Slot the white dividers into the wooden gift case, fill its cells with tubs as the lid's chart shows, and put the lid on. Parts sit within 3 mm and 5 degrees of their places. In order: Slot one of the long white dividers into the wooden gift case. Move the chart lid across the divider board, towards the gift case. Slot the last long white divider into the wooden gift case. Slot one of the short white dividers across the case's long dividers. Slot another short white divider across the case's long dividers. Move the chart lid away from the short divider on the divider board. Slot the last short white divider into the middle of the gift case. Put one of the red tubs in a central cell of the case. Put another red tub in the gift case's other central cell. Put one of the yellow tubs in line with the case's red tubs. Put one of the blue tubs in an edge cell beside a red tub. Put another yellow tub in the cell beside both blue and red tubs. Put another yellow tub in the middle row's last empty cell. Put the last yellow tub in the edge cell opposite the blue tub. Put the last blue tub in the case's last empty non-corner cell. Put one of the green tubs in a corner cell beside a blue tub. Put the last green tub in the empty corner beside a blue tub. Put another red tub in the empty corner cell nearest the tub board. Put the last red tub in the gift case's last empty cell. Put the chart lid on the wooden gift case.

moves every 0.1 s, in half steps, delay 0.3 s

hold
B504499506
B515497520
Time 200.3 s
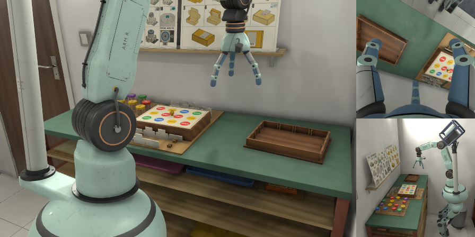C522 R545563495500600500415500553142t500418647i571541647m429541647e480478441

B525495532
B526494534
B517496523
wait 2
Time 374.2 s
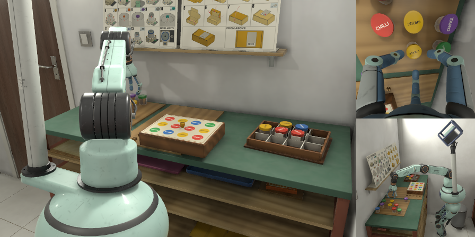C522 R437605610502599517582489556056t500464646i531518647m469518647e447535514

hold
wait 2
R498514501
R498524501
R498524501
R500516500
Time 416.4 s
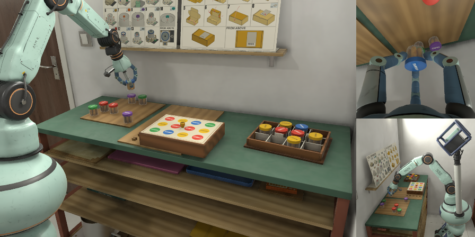C522 R438594612524591535469473591040t500472646i524513646m475514646e393492523

R576500421499506498500
R572502419499506498500
R570502420500506500500
R569504418500506500500
R568506417
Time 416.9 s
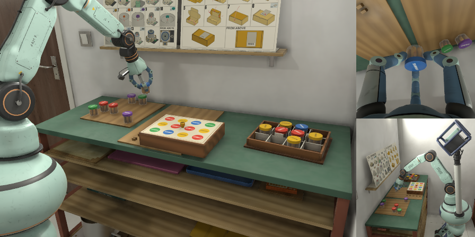C522 R459593591525591534473473592040t500472646i524513646m475514646e399488513

R566506415499504498500
R567506412500506500500
R565508414500506500500
R565508414499506498500
R562508419499506498500
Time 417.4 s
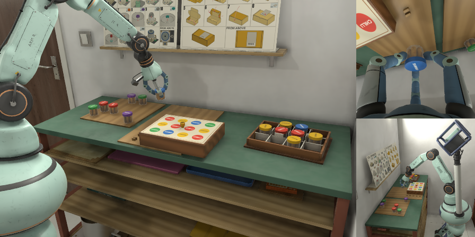C522 R478594568527591533477473593040t500472646i524513646m475514646e405486505

R553506430
R542506443500504500500
R530504460
R518502477
R508502491
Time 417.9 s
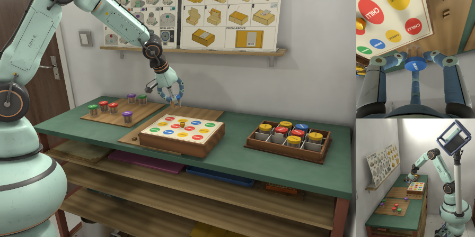C522 R496597545528590532482472594040t500472646i524513646m476514646e413488498

hold
hold
hold
hold
B500497500
Rt500514494m515491494 B500494500
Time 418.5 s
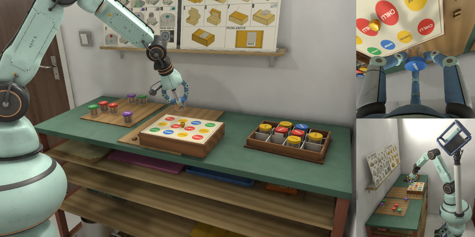C522 R498597542528591532483473595040t500472646i524513646m476514646e415488497

B500490500
B500486500
B500483500
B500480500
B500478500
B500475500
